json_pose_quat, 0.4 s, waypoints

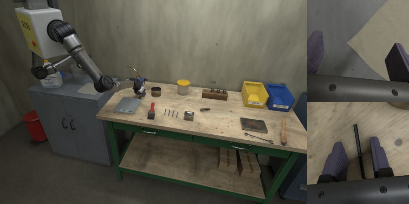R 546 -327 25, 53 6 -85, 12 -99 0, 36. L 341 218 156, 45 -12 -88, -46 -88 -11, 94. Base. Camera -399 -1406 869, 59 59 -55, 70 -71 0
{"right": {"position": [0.546, -0.327, 0.025], "rotation": [0.015, -0.959, -0.057, -0.276], "gripper": 0.036}, "left": {"position": [0.341, 0.218, 0.156], "rotation": [0.003, 0.940, -0.243, 0.240], "gripper": 0.094}, "base": [0.000, 0.000, 0.000]}

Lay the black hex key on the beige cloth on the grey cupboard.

{"right": {"position": [0.547, -0.328, 0.019], "gripper": 0.000}}
